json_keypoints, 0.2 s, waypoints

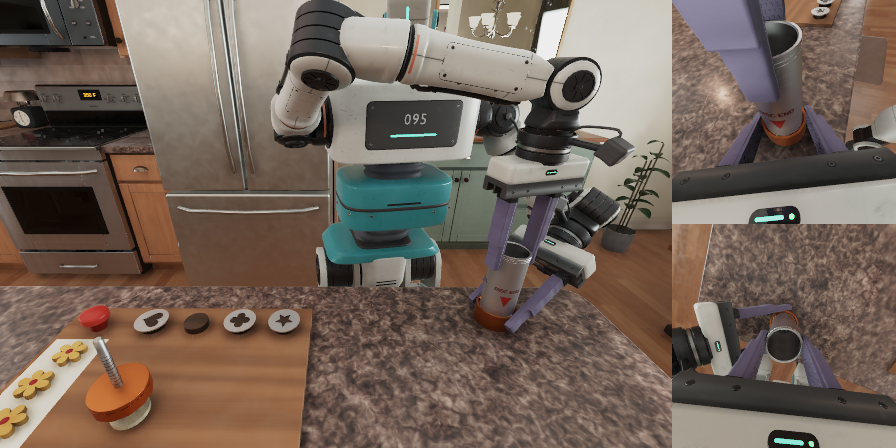R 402 80 130, -1 0 -100, 9 -100 0, 54. L 403 77 21, 23 -76 -61, -96 -29 0, 65. Base. Camera 783 -273 411, -88 15 -45, 17 99 0
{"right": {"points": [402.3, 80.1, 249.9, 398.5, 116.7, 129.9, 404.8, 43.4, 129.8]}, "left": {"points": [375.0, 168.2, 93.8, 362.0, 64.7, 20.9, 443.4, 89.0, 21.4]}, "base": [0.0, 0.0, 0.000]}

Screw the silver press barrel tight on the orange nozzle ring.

{"right": {"points": [401.1, 79.4, 248.9, 415.0, 111.0, 129.1, 388.0, 49.1, 128.7]}, "left": {"points": [375.4, 168.4, 93.6, 366.9, 66.0, 21.0, 438.9, 87.6, 21.0]}}
